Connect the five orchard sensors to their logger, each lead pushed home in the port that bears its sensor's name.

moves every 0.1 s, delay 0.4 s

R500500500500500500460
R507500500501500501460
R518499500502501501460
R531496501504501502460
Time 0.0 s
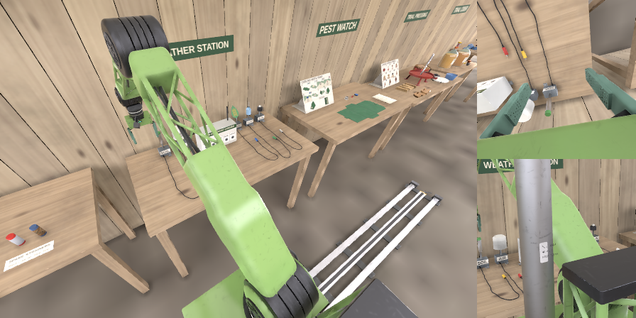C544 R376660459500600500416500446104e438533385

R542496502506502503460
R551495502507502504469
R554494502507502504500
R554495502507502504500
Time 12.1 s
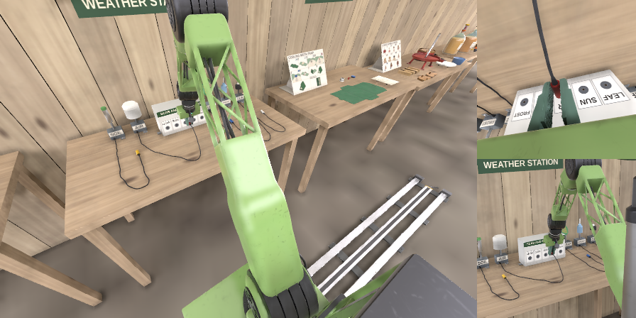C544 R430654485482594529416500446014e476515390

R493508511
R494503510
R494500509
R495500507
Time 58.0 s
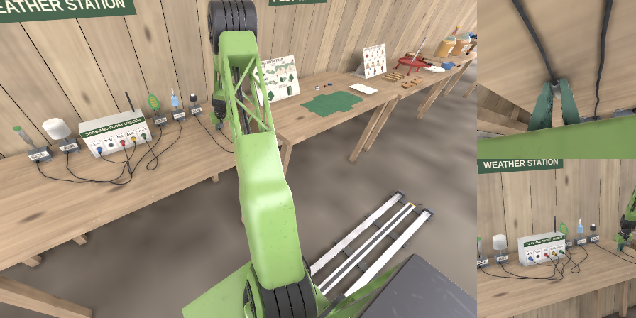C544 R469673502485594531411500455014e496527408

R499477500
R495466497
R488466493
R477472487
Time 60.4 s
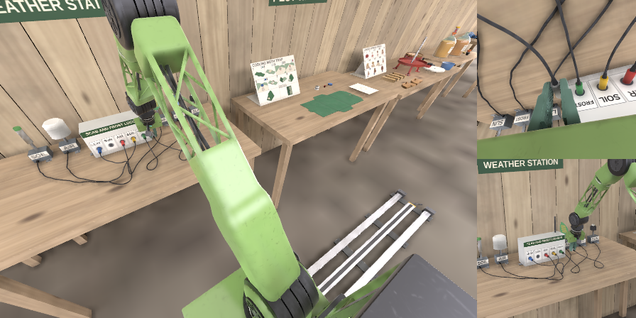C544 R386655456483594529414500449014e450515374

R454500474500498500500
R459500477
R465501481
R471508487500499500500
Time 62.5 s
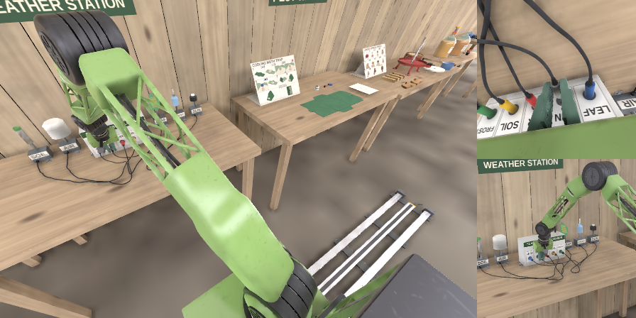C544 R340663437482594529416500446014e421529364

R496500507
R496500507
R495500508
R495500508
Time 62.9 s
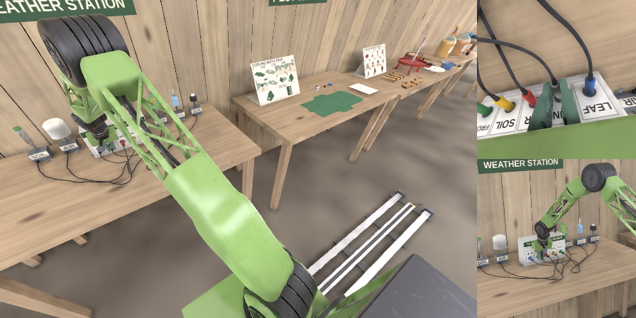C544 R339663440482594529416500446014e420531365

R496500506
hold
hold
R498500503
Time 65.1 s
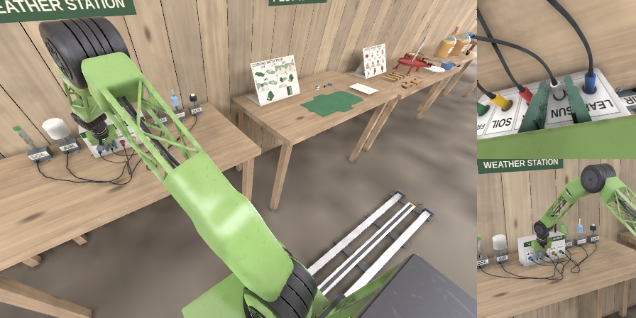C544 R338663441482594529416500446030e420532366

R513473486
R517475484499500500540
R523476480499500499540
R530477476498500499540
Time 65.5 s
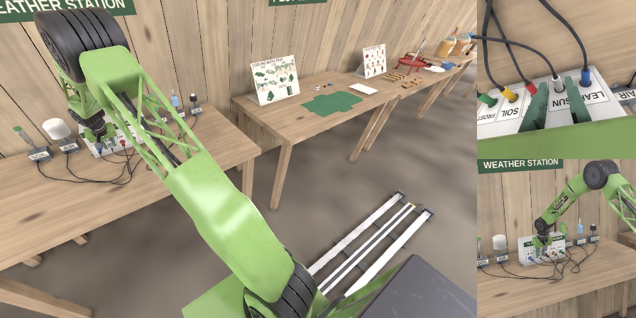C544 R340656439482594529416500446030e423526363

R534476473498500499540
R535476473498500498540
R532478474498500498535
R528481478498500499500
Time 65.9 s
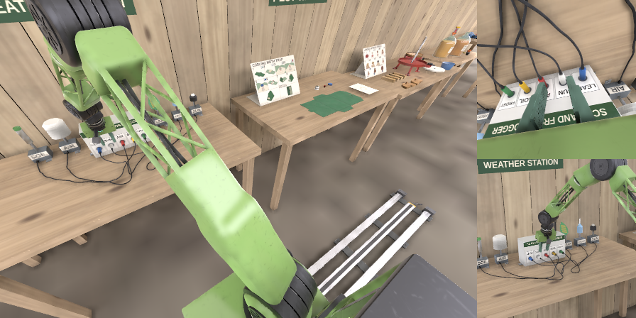C544 R347645432482594528416500446041e431516356

R521486484
R514490489499500499500
R507496494
hold
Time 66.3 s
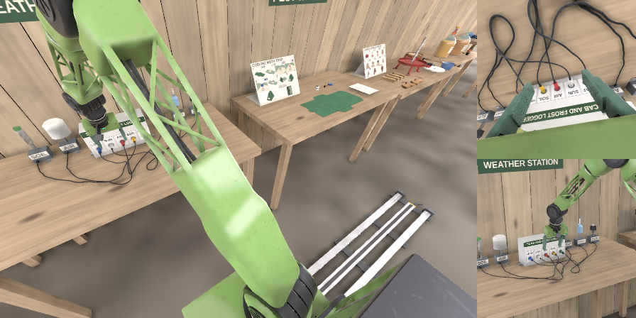C544 R361635420483595526416500446098e443503347

hold
hold
hold
hold
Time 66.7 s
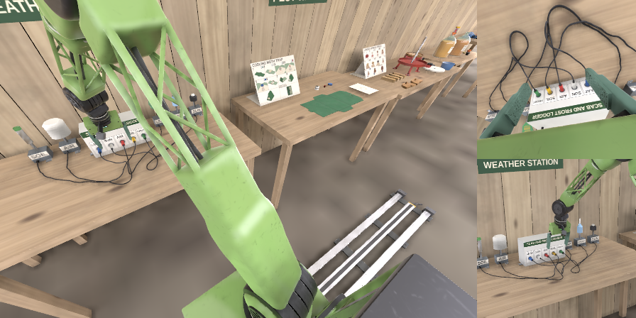C544 R368630415484596525416500446104e448498343

hold
hold
hold
hold
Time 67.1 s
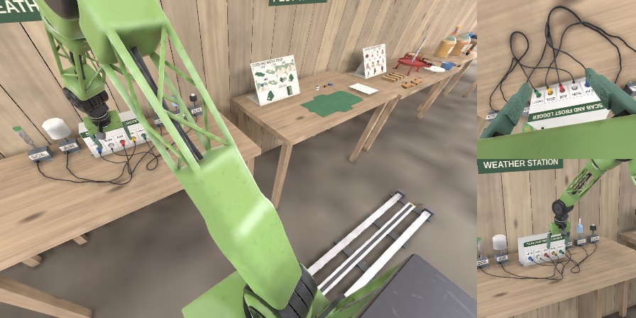C544 R368630415484596525416500446104e448498343

hold
hold
hold
hold
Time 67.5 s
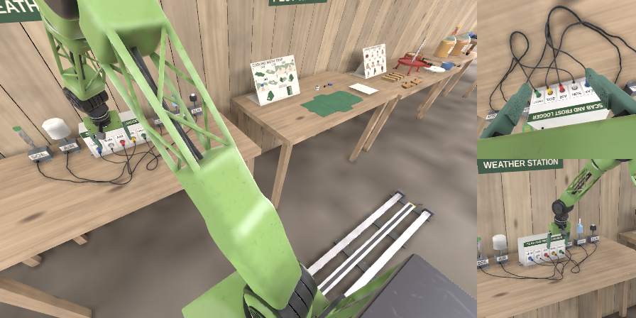C544 R368630415484596525416500446104e448498343

done
